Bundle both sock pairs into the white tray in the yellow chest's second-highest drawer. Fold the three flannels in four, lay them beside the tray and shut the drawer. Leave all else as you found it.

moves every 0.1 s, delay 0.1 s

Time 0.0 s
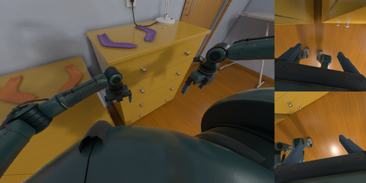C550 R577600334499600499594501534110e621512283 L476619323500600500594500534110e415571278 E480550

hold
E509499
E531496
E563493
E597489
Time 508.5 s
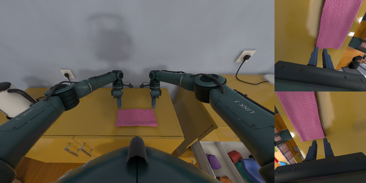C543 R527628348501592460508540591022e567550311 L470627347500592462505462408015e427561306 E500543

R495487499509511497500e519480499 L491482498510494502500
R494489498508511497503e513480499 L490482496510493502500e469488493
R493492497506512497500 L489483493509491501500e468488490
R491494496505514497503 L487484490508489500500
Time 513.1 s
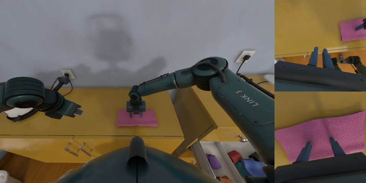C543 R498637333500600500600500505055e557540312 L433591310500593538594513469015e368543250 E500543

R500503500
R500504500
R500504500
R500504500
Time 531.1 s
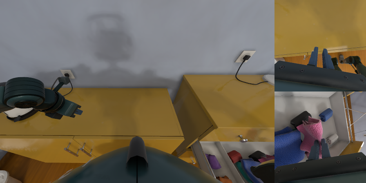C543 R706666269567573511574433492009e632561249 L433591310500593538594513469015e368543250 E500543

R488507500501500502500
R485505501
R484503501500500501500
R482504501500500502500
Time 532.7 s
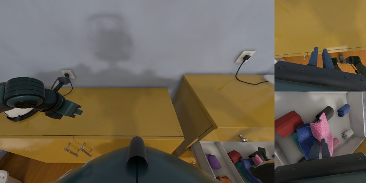C543 R681674270559580512581441493009e633558246 L433591310500593538594513469015e368543250 E500543

hold
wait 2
R499501500
R497502500500500501500
R495503501500500502500
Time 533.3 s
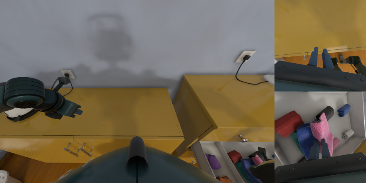C543 R681674270559580512581442493009e633558246 L433591310500593538594513469015e368543250 E500543

R495504501500499502500
R495504501500499502500
R495504500500500502500
R494504500500500502500
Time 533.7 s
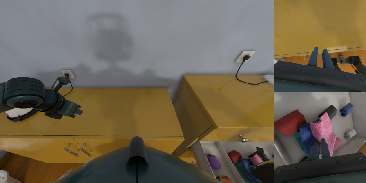C543 R679676270557581512582443493009e633559247 L433591310500593538594513469015e368543250 E500543

R494504500500500502500
R495503501
R495503501500500502500
R495504501500499502500
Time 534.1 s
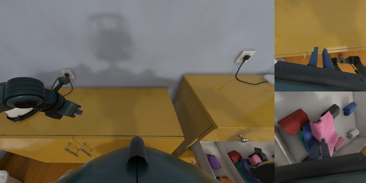C543 R677677270555583512584445493009e633560247 L433591310500593538594513469015e368543250 E500543

R495504500500499502500
R495504500
R495504500
R495504501
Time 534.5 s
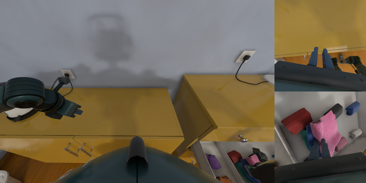C543 R675679270553584512585447494009e632560247 L433591310500593538594513469015e368543250 E500543

R496504501
R496504500
R496504500e498502505
R495504500
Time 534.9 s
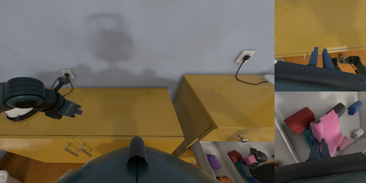C543 R673680271553584512585447494009e632562248 L433591310500593538594513469015e368543250 E500543

hold
R498501500
hold
hold
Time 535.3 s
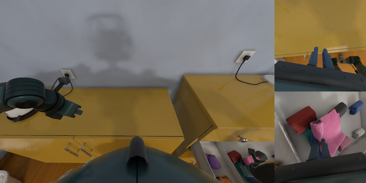C543 R672682271553584512585447494009e631563249 L433591310500593538594513469015e368543250 E500543

hold
hold
R499501500500501497500
R498501500499501492500
R497501500499501490500
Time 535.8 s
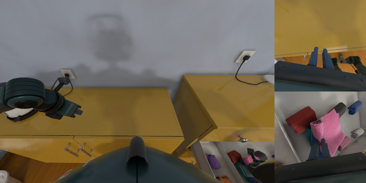C543 R671682271556582512583445493009e631563249 L433591310500593538594513469015e368543250 E500543

R498501499499502490500
R498501499499502490500
R497501499498501490500
hold
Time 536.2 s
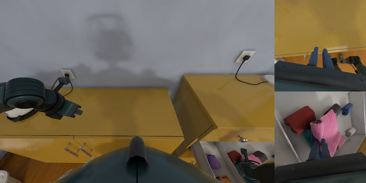C543 R670682270569572509572431493009e628569252 L433591310500593538594513469015e368543250 E500543

hold
R501499500500500499500
hold
R500500500
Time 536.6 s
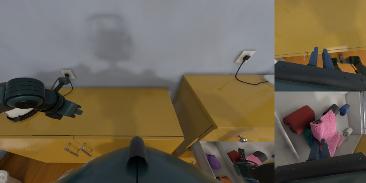C543 R670682270570571509571430493009e628569253 L433591310500593538594513469015e368543250 E500543

R500500500500500500504
hold
R500500500500500500512
hold
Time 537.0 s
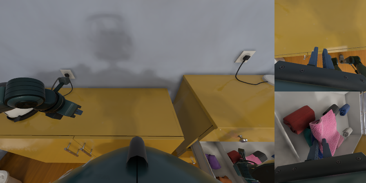C543 R670682270570571509571430493018e628570253 L433591310500593538594513469015e368543250 E500543

hold
hold
R499499500
R496497499
R492495499
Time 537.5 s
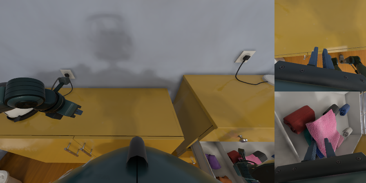C543 R670682270570571509571430493025e628569252 L433591310500593538594513469015e368543250 E500543

R490494499500501500500
R490493500
R490493499
R491493499
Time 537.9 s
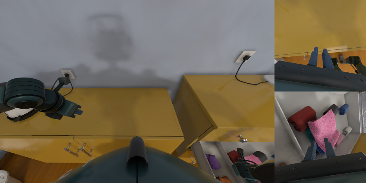C543 R666679270570571508571430493025e629567252 L433591310500593538594513469015e368543250 E500543

R491489500499500502500
R493484501498500504500
R494482500498499505500
R494482500498499505500
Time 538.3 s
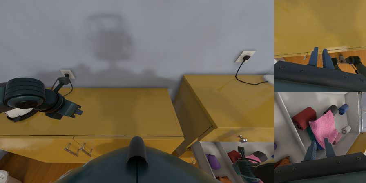C543 R662673270567574507574433495025e632559248 L433591310500593538594513469015e368543250 E500543

R494481500497500506500
R494481500497500506500
R496478500497500507500
R499475501497500508500
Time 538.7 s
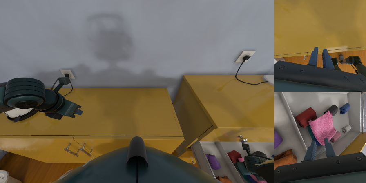C543 R660666270561579504579439497025e635553244 L433591310500593538594513469015e368543250 E500543

R501473501497500509500
R500474501497499509500
R500483501498499506500
hold
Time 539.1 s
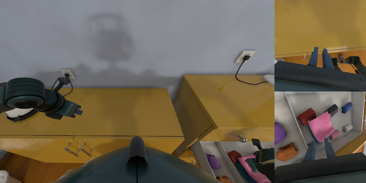C543 R660654270551586501586449500025e636542235 L433591310500593538594513469015e368543250 E500543

hold
hold
R511503495500501502496
R521506492499501504491
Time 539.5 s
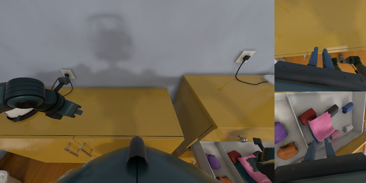C543 R660654270550587501587450501025e636541234 L433591310500593538594513469015e368543250 E500543

R526508490499500505500
R524508491500499505487
R524507490500500504500
R525507491500500504485
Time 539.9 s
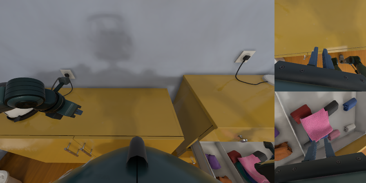C543 R670658266544590500590456501019e636541234 L433591310500593538594513469015e368543250 E500543

R525508491500500505500
R523507492500500505500
R515504495
R505501498
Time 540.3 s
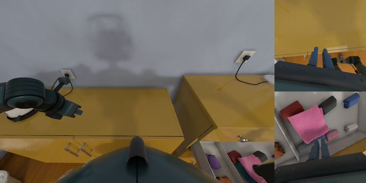C543 R681661263538593500593462500008e636543236 L433591310500593538594513469015e368543250 E500543

hold
hold
R502510500500500501500
R505521499500500502500
R505527498500500503500
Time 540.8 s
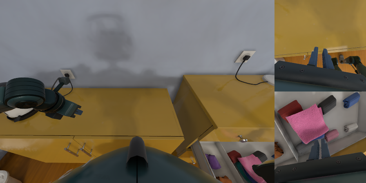C543 R681662263537593500593463500008e636545237 L433591310500593538594512469015e368543250 E500543

R505524498501499502500
R504514499
R502504500500500500500
hold
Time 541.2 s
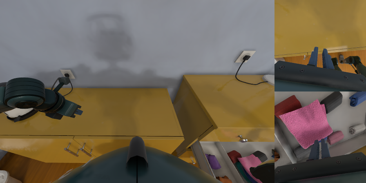C543 R683671262535594501594465501008e635553243 L433591310500593538594513469015e368543250 E500543

hold
R500500500
hold
R499501500
R498503500
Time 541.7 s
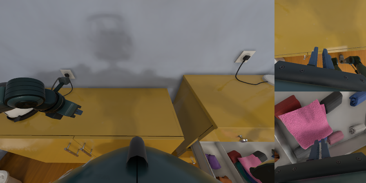C543 R683671262534594500594466501008e635553243 L433591310500593538594513469015e368543250 E500543

R498505500
R498506500
R497506500e499504506
R497505500
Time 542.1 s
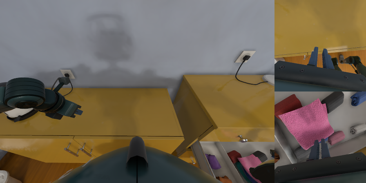C543 R683673262535594501594465501008e634555244 L433591310500593538594513469015e368543250 E500543

R497505501
R498505499
R497505500
R497505500
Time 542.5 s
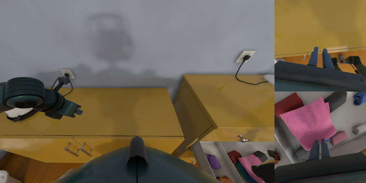C543 R681675262535594500594465501008e634556246 L433591310500593538594513469015e368543250 E500543

R497505500
R498505500
R499505500
R499505500
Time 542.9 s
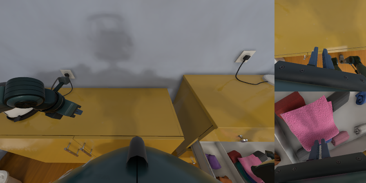C543 R680677262534594500594466501008e633558246 L433591310500593538594513469015e368543250 E500543

R498505500
R498505500
R499505500
R499505500
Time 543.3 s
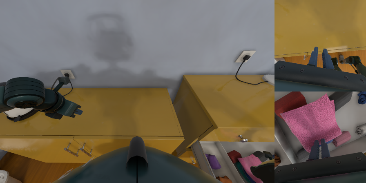C543 R680679262534594500594466501008e633559247 L433591310500593538594513469015e368543250 E500543

R499505500
R498505500
R498505500
hold
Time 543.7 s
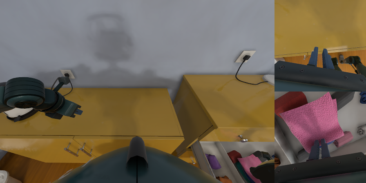C543 R679682262534594500594466501008e632561248 L433591310500593538594513469015e368543250 E500543

hold
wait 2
R500499500
R500493500
R499486500
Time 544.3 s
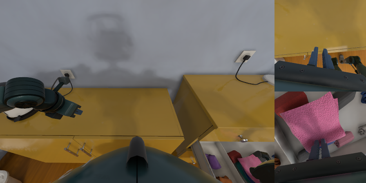C543 R679682262534594500594466501008e632561248 L433591310500593538594513469015e368543250 E500543

R498482500
R496480502500500501500
R493478503
R490476504
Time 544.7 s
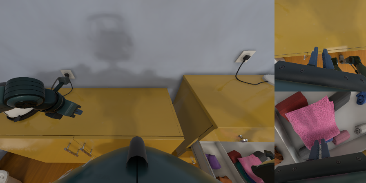C543 R678675262534594500594466501008e634555245 L433591310500593538594513469015e368543250 E500543

R488474506
R487473506
R487473507
R488475506
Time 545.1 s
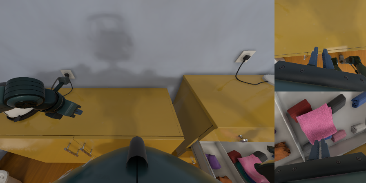C543 R673664265534594500594466501008e636545237 L433591310500593538594513469015e368543250 E500543

R492485503
R497495501
hold
hold
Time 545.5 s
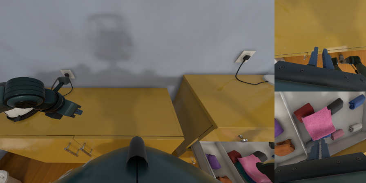C543 R670657266534594500594466501008e636539233 L433591310500593538594513469015e368543250 E500543

hold
R492491494500500502503
R484483487500500505503
R480478484500500506503e496479473
R480479483500500506495e495481473
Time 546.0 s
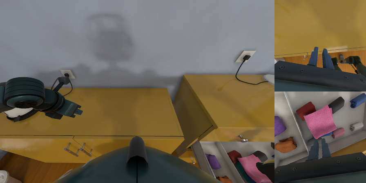C543 R667654264531595500595469501011e636536229 L433591310500593538594513469015e368543250 E500543

R480481482500500506500
R480484481500500507500
R479488477501500507500
R479492475503500507500
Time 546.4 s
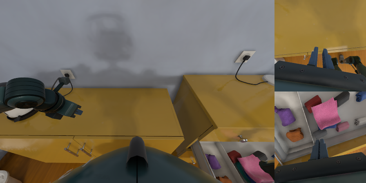C543 R658645256522598500598478501002e633528218 L433591310500593538594513469015e368543250 E500543

R478496472503500507500
R478498470503499507500
R478498469504499507500e491486486
R478498469504499508500e491487487
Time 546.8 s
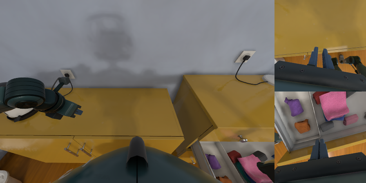C543 R649643245512599504599488501002e630521212 L433591310500593538594513469015e368543250 E500543

R478498469503500508500e491490486
R479499471503500507500
R486499482
hold
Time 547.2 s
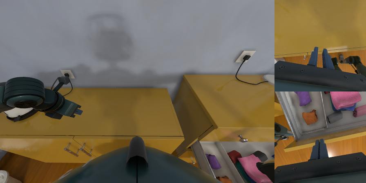C543 R640642231502600510600498500002e626516204 L433591310500593538594513469015e368543250 E500543

hold
hold
R510502490502500500500
R520505480504500500500
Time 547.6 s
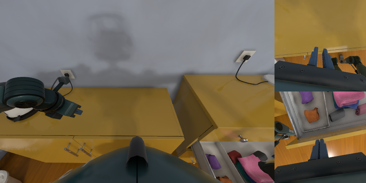C543 R639641230500599510600499501002e625516203 L433591310500593538594513469015e368543250 E500543

R523506476506500501500
R521506477506499501500
R521508478505499500500
R522511480505500500500
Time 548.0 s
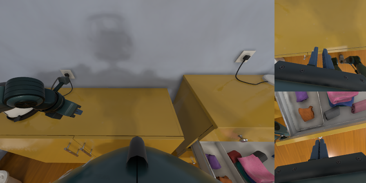C543 R649644220500598519600500501002e615530182 L433591310500593538594512469015e368543250 E500543

R522516484505500500500
R521521487506500500500
R519524492506500500500
R516525495505500500500
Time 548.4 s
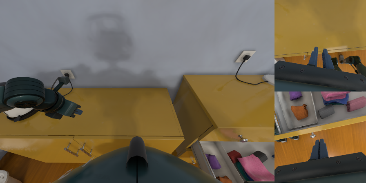C543 R657650215499597526600501501002e612542178 L433591310500593538594512469015e368543250 E500543

R512525499504500499500
R507524501503500499500
R503523503502500500500
R501521504501500500500
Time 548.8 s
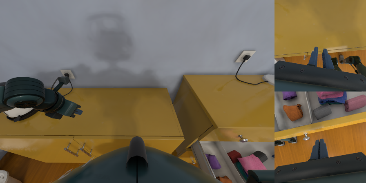C543 R662661214499594533600500502002e610557180 L433591310500593538594512469015e368543250 E500543

R501513504
hold
R500500500
hold
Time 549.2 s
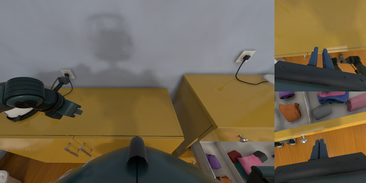C543 R663667215499594534600500502002e611563182 L433591310500593538594513469015e368543250 E500543

hold
R500500503501501500500
R500500506
R500500508
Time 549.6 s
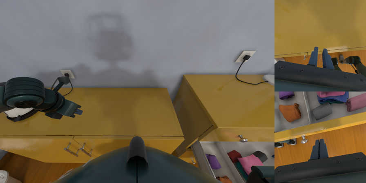C543 R663667216500594534600500501002e610563182 L433591310500593538594513469015e368543250 E500543

R500500508
R500500507
R500500507
R500500508501500500500
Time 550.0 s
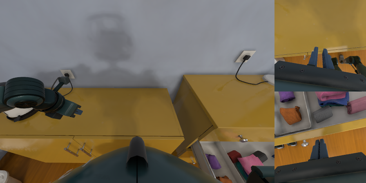C543 R663667219500594534600500501002e611563183 L433591310500593538594513469015e368543250 E500543

R500500509502500500500e503499503
R500500511502500500500e503500503
R500500514503500500500e501503503
R500501519504500500500
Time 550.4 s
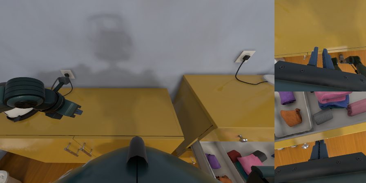C543 R663667222500593536600500501002e612563184 L433591311500593538594513469015e368543251 E500543

R500501521505500500500
R500501522505500500500
R500501524505500500500
R500501526505499500500
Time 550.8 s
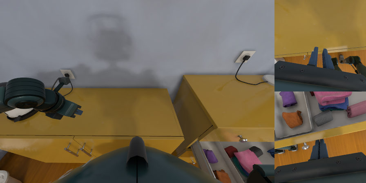C543 R663667230500591541600500500002e612566185 L433591310500593538594512469015e368543251 E500543

R500501528506499500500
R500501530507500500500
R500502530507500500500
R500502531506500500500
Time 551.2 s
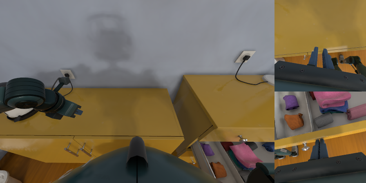C543 R662668240500587549600500500002e612570187 L433591310500593538594512469015e368543251 E500543

R500502531506500500500
R500501531507500500500
R500501531507500500500
R499501531507500500500
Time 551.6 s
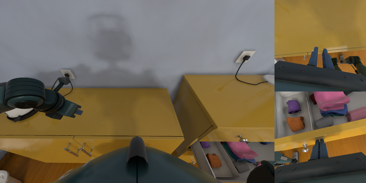C543 R662668254500582558600500500002e612576192 L433591310500593538594513469015e368543251 E500543

R499502531506500500500e497518512
R499502531506500500500e496519513
R500502530507500500500e496518514
R500502529507500500500e497517515
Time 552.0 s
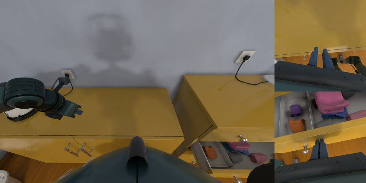C543 R662668265500577564600500500002e611582196 L433591310500593538594512469015e368543250 E500543

R500502528506500500500e497516515
R499501528505500500500e497515515
R499501526505500500500
R499502525505500500500
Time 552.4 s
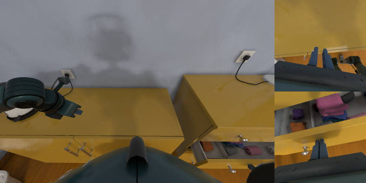C543 R662669276500571570600500500002e610588202 L433591310500593538594513469015e368543250 E500543

R499502523505499500500
R499502521505500500500
R499502518504500500500
R500501515503500500500
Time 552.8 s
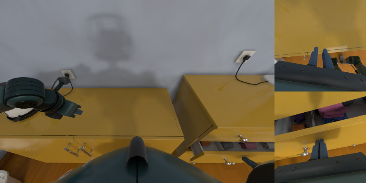C543 R662669285500566575600500500002e609593208 L433591310500593538594513469015e368543250 E500543

R500501513502500500500
R500501510502500500500
R500501507
R500501504
